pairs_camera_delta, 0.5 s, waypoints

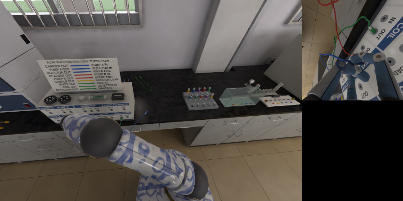R -371 157 728, -2 23 97, -5 -97 22, 14, tips 0 28 101, 8 -1 128, -8 0 129. Base. Head -5 47. Camera 747, 0 -68 -73

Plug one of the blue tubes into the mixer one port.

position x=-13 y=+6 z=+32 rotation rx=-1.5 ry=+0.3 rz=+0.3 grip=-2 thumb thumb_x=+0 thumb_y=+0 thumb_z=+0 index index_x=-15 index_y=+0 index_z=-10 middle middle_x=+13 middle_y=-1 middle_z=-8 | base forward=+0 left=+0 turn_left=+0.0
